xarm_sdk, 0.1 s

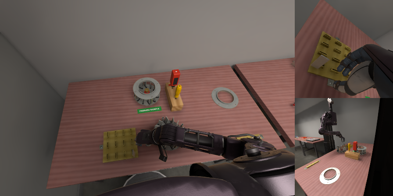R 294 -43 133, 4 -1 -100, 42 91 0, 17, tips 13 24 105, 20 54 105, 5 54 105, -9 34 56, -18 32 50. Base. Head -14 56. Camera 118 -19 798, 54 -13 -83, -23 -97 0
arm.set_servo_cartesian([293.6, -42.9, 132.6, 179.8, 2.1, 155.0])
arm.set_gripper_position(180)
arm.move_thumb(12.5, 24.4, 104.7)
arm.move_index(20.0, 53.7, 104.9)
arm.move_middle(5.4, 54.3, 105.2)
arm.move_ring(-8.5, 33.6, 55.6)
arm.move_little(-18.2, 32.5, 50.3)
base.move(0.0, 0.0, 0.0)
head.move(-13.5, 56.5)

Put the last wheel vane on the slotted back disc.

arm.set_servo_cartesian([286.0, -1.7, 121.6, 179.9, 0.6, 163.5])
arm.move_thumb(12.6, 24.2, 104.8)
arm.move_index(20.0, 53.8, 104.9)
arm.move_middle(5.4, 54.4, 105.1)
arm.move_ring(-8.6, 33.6, 55.6)
arm.move_little(-18.0, 32.5, 50.3)
base.move(0.0, 0.1, 0.0)
